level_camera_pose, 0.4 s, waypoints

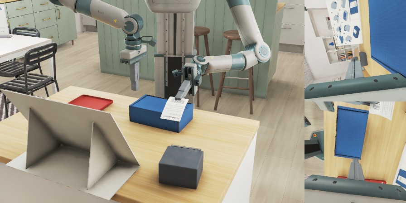R -80 527 1356, 0 100 0, -48 0 -88, 0. L 92 530 1239, -39 21 -90, 9 98 19, 0. Base. Camera 674, -1 40 92, 100 2 0
R480632589500600500452500412000 L523633560461521410509598519000 B500500500

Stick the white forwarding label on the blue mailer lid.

L513637589454521414510598519000
